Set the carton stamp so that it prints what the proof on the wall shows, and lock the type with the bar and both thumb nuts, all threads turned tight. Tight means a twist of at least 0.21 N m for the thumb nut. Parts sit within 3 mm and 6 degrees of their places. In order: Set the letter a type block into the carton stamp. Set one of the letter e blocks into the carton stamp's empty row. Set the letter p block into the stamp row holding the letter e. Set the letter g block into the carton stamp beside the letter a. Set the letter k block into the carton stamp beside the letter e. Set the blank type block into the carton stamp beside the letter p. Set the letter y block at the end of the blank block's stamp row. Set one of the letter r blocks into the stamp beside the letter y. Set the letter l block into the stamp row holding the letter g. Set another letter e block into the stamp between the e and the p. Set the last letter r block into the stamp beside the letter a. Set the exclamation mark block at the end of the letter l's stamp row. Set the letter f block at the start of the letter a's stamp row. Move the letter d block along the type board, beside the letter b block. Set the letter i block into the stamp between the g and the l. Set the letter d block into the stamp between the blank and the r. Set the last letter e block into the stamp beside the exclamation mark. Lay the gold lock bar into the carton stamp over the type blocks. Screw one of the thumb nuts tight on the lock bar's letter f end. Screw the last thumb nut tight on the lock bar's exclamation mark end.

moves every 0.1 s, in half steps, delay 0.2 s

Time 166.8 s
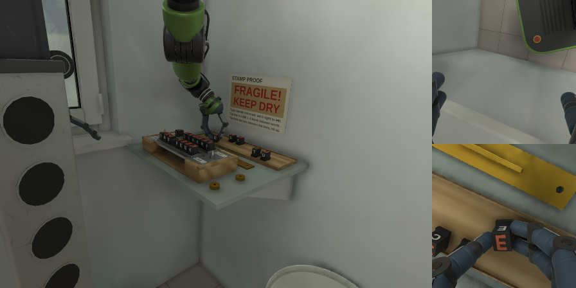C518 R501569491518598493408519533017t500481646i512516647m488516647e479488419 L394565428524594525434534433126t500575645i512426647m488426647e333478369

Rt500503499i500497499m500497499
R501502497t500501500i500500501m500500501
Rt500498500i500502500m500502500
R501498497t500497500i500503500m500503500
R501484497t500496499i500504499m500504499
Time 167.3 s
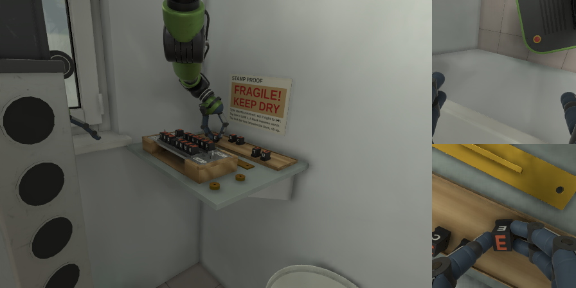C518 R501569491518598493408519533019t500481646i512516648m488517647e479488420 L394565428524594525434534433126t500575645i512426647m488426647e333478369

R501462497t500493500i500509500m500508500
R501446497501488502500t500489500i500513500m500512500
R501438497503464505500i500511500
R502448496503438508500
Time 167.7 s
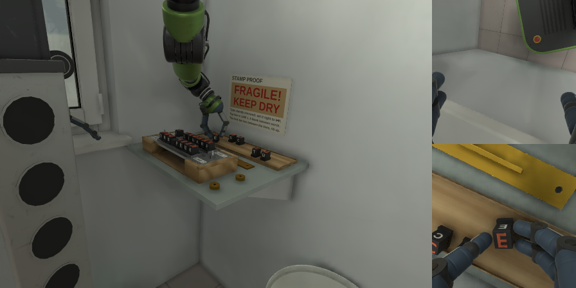C518 R501567491518598493408519533027t500477646i512520647m488521647e479489418 L394565428524594525434534433126t500575645i512426647m488426647e333478369

R504470495501418512500
R505488494499406513500
R505500497498400516500
R505502497497398514500
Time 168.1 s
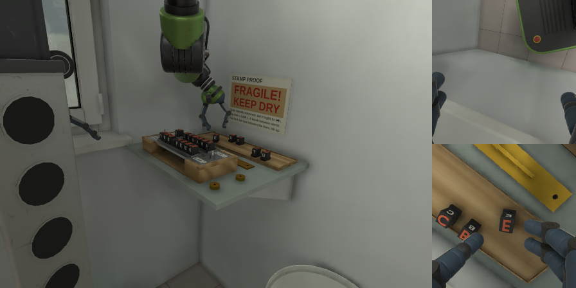C518 R501558491513599500401513497046t500468646i512531647m488531647e480497403 L394565427524594525434534433126t500575645i512426647m488426647e333478369

R503502498495398513500
R503500498493398512500
R503500498492400510500
R504500499493410507500
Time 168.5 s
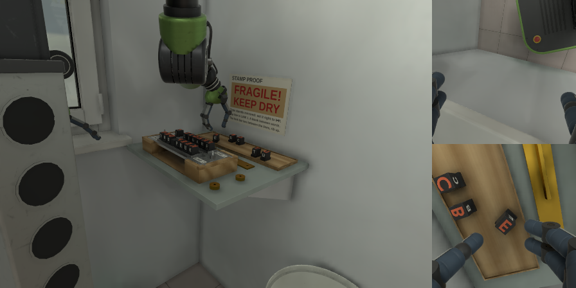C518 R502558491503600502420504440046t500468646i512531647m488531647e482500392 L394565427524594525434534433126t500575645i512426647m488426647e333478369

R503500501493426504500
R503500501495450503500
R502500499497472502500
hold
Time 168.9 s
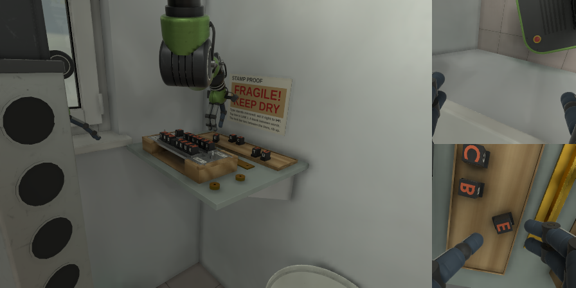C518 R502558491499600497460497408046t500468646i512531647m488531647e484501391 L394565427524594525434534433126t500575645i512426647m488426647e333478369

hold
hold
hold
hold
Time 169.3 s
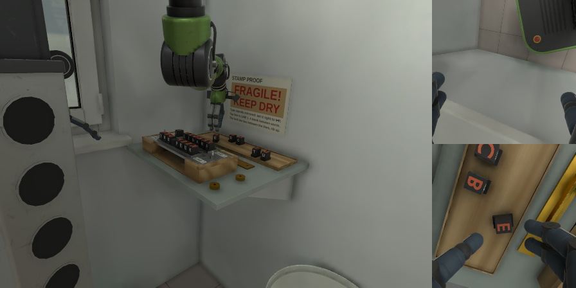C518 R502559491499600496468496405046t500468646i512531647m488531647e484500391 L394565428524594525434534433126t500575645i512426647m488426647e333478369

hold
hold
R498498497
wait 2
R501500497
hold
R502502499t500505500i500495500m500495500
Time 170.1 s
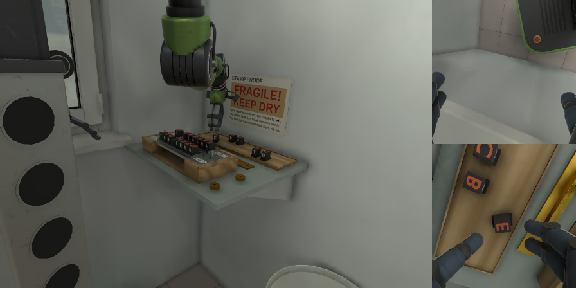C518 R502558491499600496468496405046t500468646i512531647m488531647e484501391 L394565427524594525434534433126t500575645i512426647m488426647e333478369

R502518499t500506500i500494500m500494500
R500534500m500494500
R499548498500502500500t500506500i500494500m500494500
R499548498t500506500i500494500m500494500
R501532497t500506500i500494500m500494500
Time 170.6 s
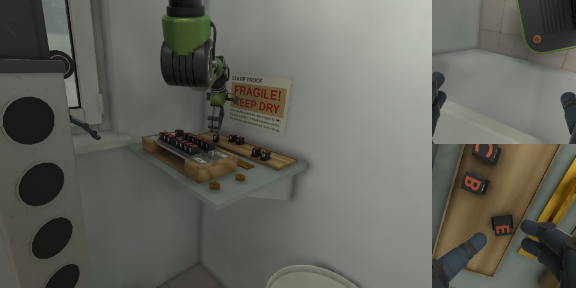C518 R502562491499600496468496405035t500473646i512526647m488525647e484500391 L394565427524594525434534433126t500575645i512426647m488426647e333478369

Rt500506500i500494500m500494500
Rt500506500i500494500m500494500
R501500497t500506500i500494500m500494500
Rt500502499i500498499m500498499
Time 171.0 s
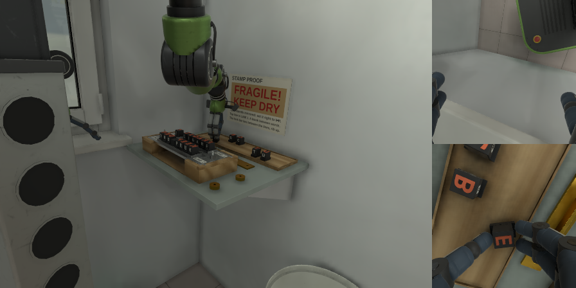C518 R502568491499600496467496406023t500479646i512520647m488519647e484500391 L394565428524594525434534433126t500575645i512426647m488426647e333478369

Rt500505498i500496498m500496498
Rm500495498
R500494500t500506498
R500476500
R499454498t500505498
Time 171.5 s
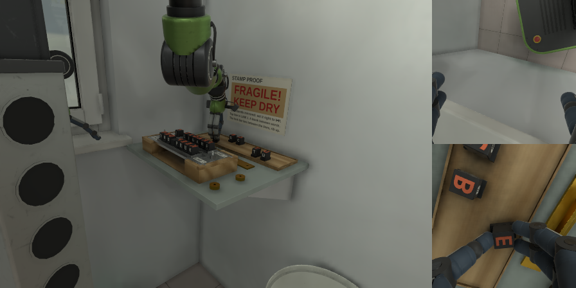C518 R502568491499600496467496406019t500481646i512518647m488517647e484500391 L394565428524594525434534433126t500575645i512426647m488426647e333478369

R497424495500502500500
R489406488500504500500
R473406470500514500500
R452422450500524500500
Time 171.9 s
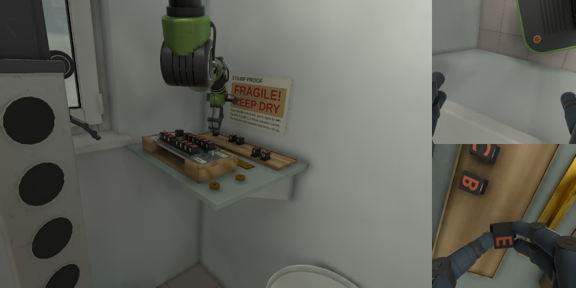C518 R501557490499600496466496406019t500481645i512518647m488517647e484501390 L394565428524594525434534433126t500575645i512426647m488426647e333478369

R434452431498534501500
R425474425498538501500
R422490420498540501500
R423496422498540501500
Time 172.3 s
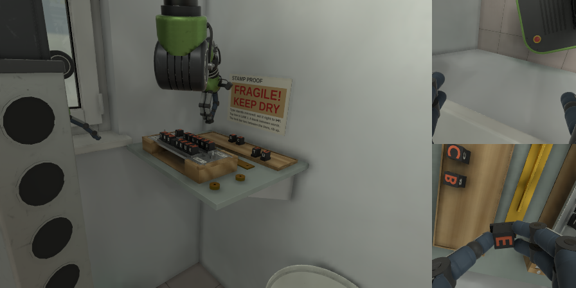C518 R491546480498600496450496413019t500481645i512518647m488517647e481502381 L394565428524594525434534433126t500575645i512426647m488426647e333478369

R423500422498538501500
R428502426498536501500
R442510440498530501500
R460518459498522501500
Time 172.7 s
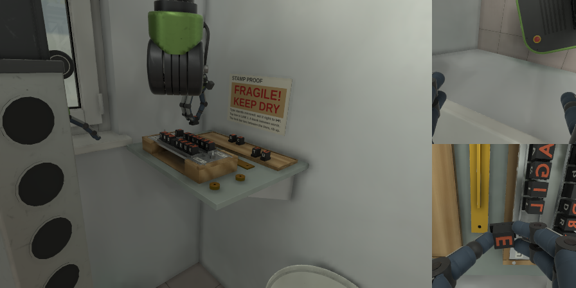C518 R478546467497600497432496427019t500481645i512518647m488517647e480503371 L394565427524594525434534433126t500575645i512426647m488426647e333478369

R478516479
hold
hold
hold
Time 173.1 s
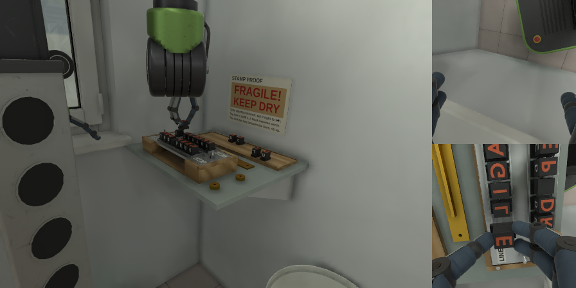C518 R472548461496600497425495434019t500481645i512518647m488517647e481503368 L394565427524594525434534433126t500575645i512426647m488426647e333478369

hold
R502500499
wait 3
R500522500
R500544500498498501500
R500552500
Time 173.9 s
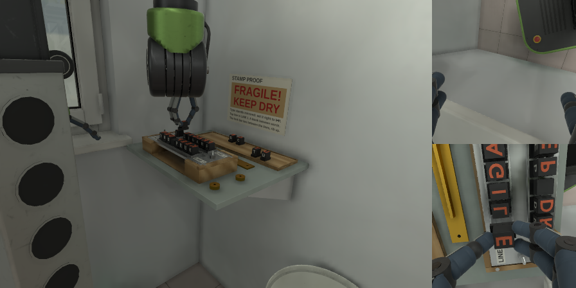C518 R472549461496600497425495434019t500481645i512518647m488517647e481503368 L394565427524594525434534433126t500575645i512426647m488426647e333478369

R502544499
R502526499
R502514499
hold
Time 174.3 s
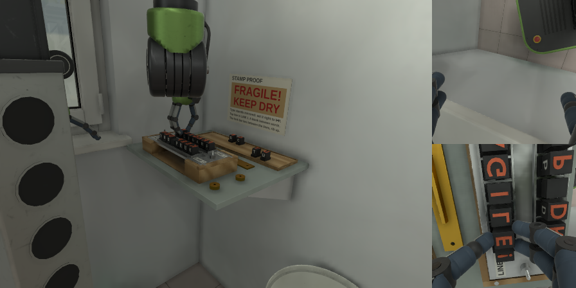C518 R472557461496600495426494434019t500481645i512518647m488517647e481503368 L394565427524594525434534433126t500575645i512426647m488426647e333478369

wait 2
Rt500502499i500498499m500498499
Rt500501500i500499500m500499500
Rt500498500i500502500m500502500
R500494500t500497500i500503500m500503500
R502474499t500496500i500504500m500504500
R506454498t500496500i500504500m500504500
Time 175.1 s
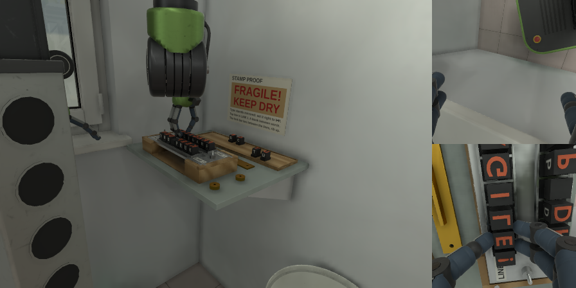C518 R472558461496600496425494434021t500480645i512519647m488519647e481503368 L394565427524594525434534433126t500575645i512426647m488426647e333478369

R532446486t500498500
R563456472t500499500
R595482458502502499500
R613506450
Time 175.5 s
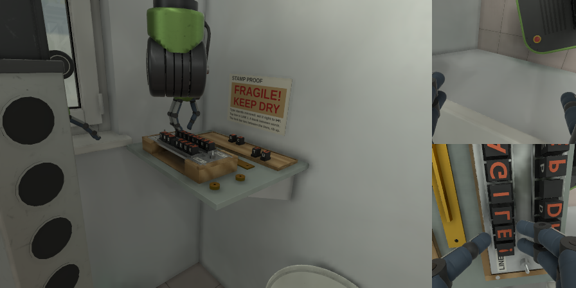C518 R475551460496600496425494434029t500476645i512523647m488523647e481503366 L394565428524594525434534433126t500575645i512426647m488426647e333478369

R623522446502504499500
R627528445502504499500m500500499
R625528446
R621528447501504497500
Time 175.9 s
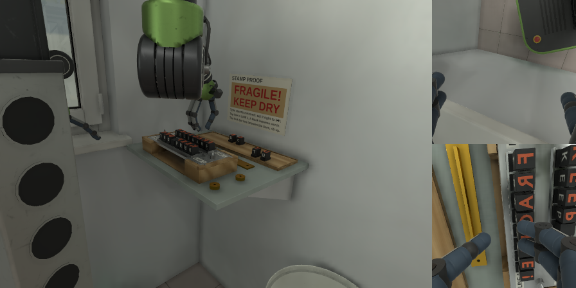C518 R495551452495600497424494435030t500476645i512523647m488523647e480502356 L394565427524594525434534433126t500575645i512426647m488426647e333478369

R602524455
R580518465
R547512480501502497500
hold
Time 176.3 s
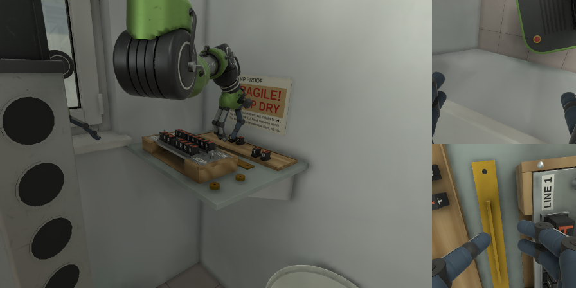C518 R515556444496600497423495436029t500476645i512523647m488523646e475502353 L394565427524594525434534433126t500575645i512426647m488426647e333478369

R506502498
hold
hold
hold
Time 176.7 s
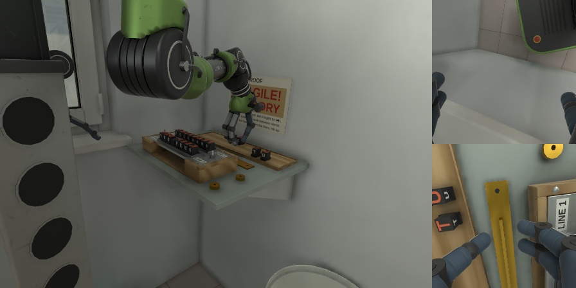C518 R519557442497600497423496437030t500476645i512523647m488523646e474502353 L394565427524594525434534433126t500575645i512426647m488426647e333478369

hold
hold
R498498501
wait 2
R500500500
hold
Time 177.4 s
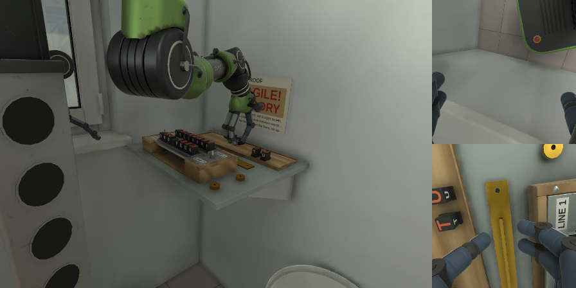C518 R519557442497600497423496437030t500476645i512523647m488523646e474502353 L394565427524594525434534433126t500575645i512426647m488426647e333478369

hold
R488504515t500505500i500494500m500496500
R472508534500498500500
R453514559t500505500i500494500m500496500
R441522576t500504500i500496499m500496500
R439542578500498500500t500501499i500498499m500499500
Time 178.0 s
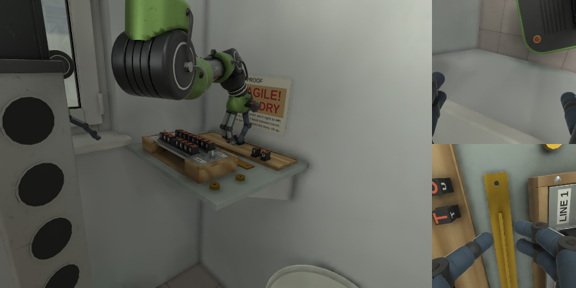C518 R515558447497600497423496436021t500481645i512518647m488519646e476502355 L394565427524594525434534433126t500575645i512426647m488426647e333478369

R448560566t500504499i500496499m500497500
R466566540t500501500i500499500m500500501
R484558518t500504499i500498499m500498499
R495538503t500503499i500498499m500498499
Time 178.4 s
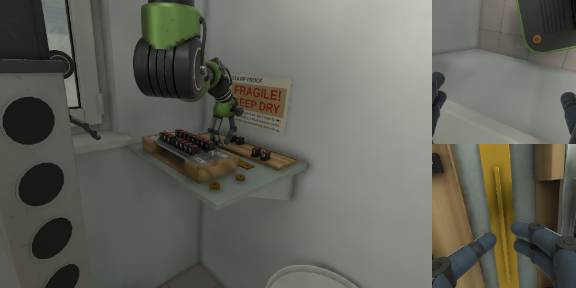C518 R506567459497600497424496436015t500484645i512515646m488517646e480503364 L394565428524594525434534433126t500575645i512426647m488426647e333478369

Rt500499501i500501501m500498500
hold
hold
hold
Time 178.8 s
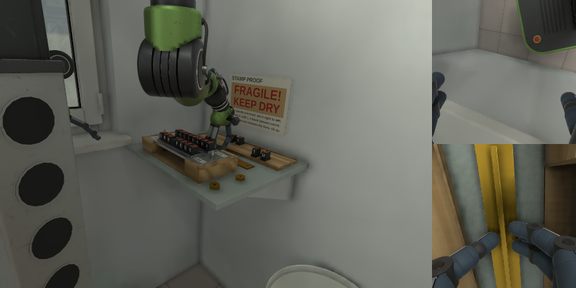C518 R505572459497600497424496436014t500484645i512516647m488516646e480503365 L394565427524594525434534433126t500575645i512426647m488426647e333478369

R502502499t500504500i500495500m500496500
R502504499t500505500i500494500m500495500
Rt500505500i500494500m500495500
Rt500505500i500494500m500495500
R499504498t500505500i500494499m500495500
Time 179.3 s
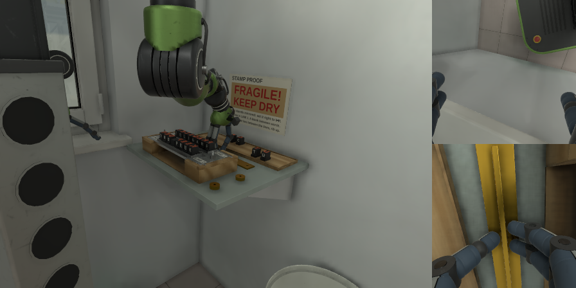C518 R505572460497600497424496435006t500488645i512511647m488512647e480503365 L394565427524594525434534433126t500575645i512426647m488426647e333478369

Rt500502500i500499499m500499500
R499506498t500508496i500492496m500493497
Rt500516491i500485493m500486493
Rt500522487i500480490m500481490
hold
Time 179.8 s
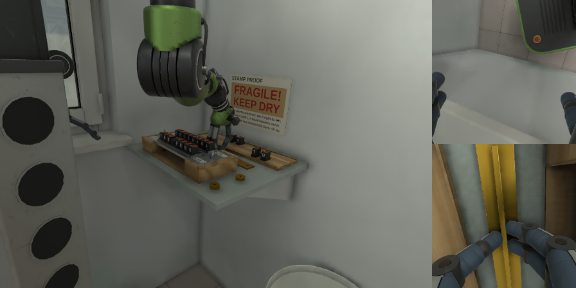C518 R505572460497600498424496436002t500491645i512510647m488510647e480503365 L394565427524594525434534433126t500575645i512426647m488426647e333478369

R501500497
R501494497
R499480498
R500464500
R500438500
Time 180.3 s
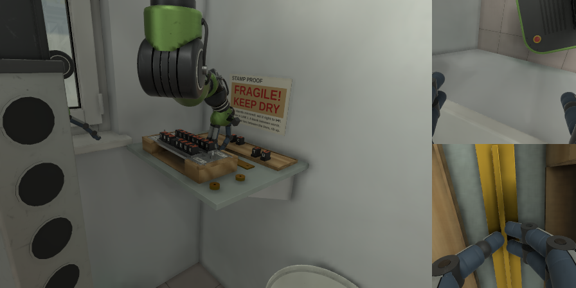C518 R505572459497600497424495436000t500492644i512509646m488509646e480503365 L394565427524594525434534433126t500575645i512426647m488426647e333478369

R499416498
R488398493
R471392486
R445408472
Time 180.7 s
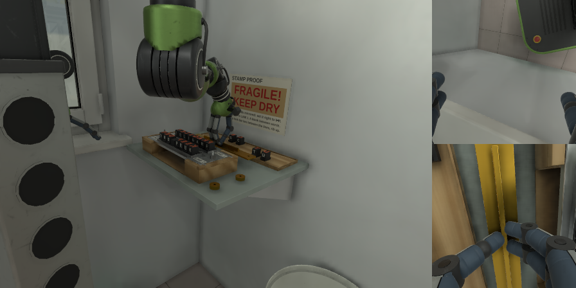C518 R505559459497600497424496436000t500492644i512509646m488509646e480503364 L394565427524594525434534433126t500575645i512426647m488426647e333478369

R420432460498498501500
R403460450
R396480447498498504500
R406498450
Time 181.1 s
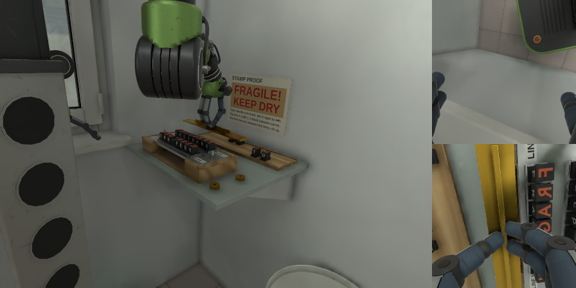C518 R495547455497600497424496435000t500492644i512509646m488509646e480503360 L394565428524594525434534433126t500575645i512426647m488426647e333478369

R420508457
R447518471
R470524484
R488520493
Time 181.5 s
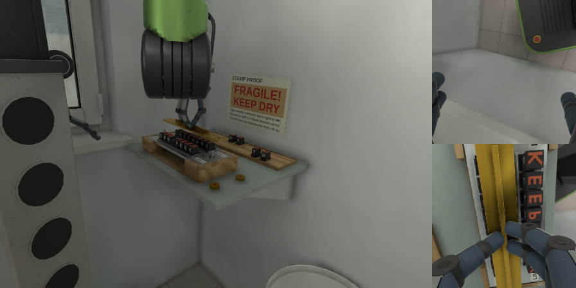C518 R478548446496600497424495435000t500492644i512509646m488509646e484502352 L394565427524594525434534433126t500575645i512426647m488426647e333478369

hold
hold
hold
hold
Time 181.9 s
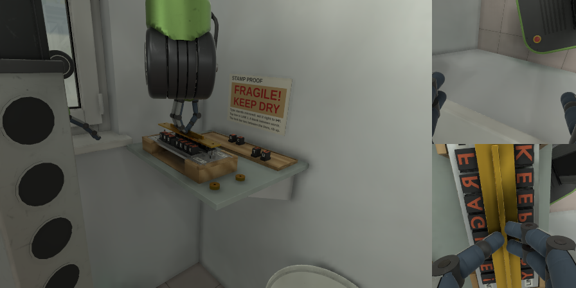C518 R476550445496600496424494435000t500492644i512509646m488509646e484502352 L394565427524594525434534433126t500575645i512426647m488426647e333478369

R500498500
R500502500
R501506502
R502508499500498500500
R502508499
R501508497
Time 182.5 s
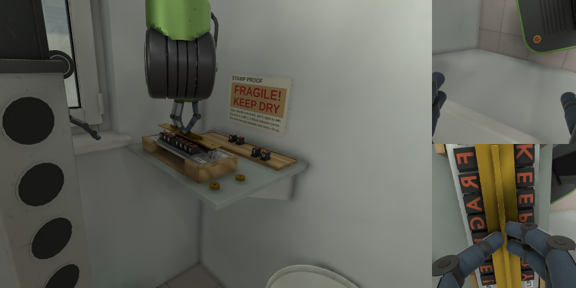C518 R476552445495600496424494435000t500492644i512509646m488509646e484502352 L394565427524594525434534433126t500575645i512426647m488426647e333478369

R502508499
R500508500
R500510500
R500508500
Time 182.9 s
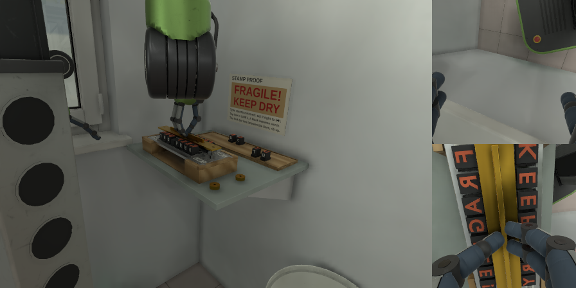C518 R477554445496600496425494434000t500492644i512509646m488509646e484502352 L394565427524594525434534433126t500575645i512426647m488426647e333478369

R500508500
R501508497
R501506497
hold
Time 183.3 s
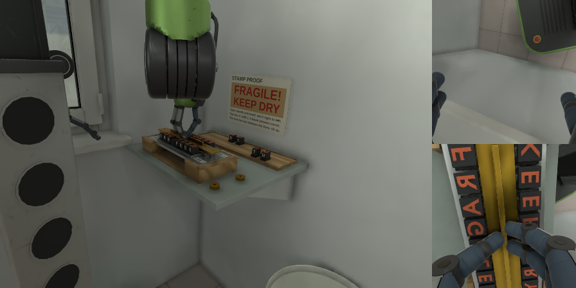C518 R477556445495600496425494434000t500492644i512509646m488509646e484502352 L394565427524594525434534433126t500575645i512426647m488426647e333478369

R500498500
R500498500
hold
hold
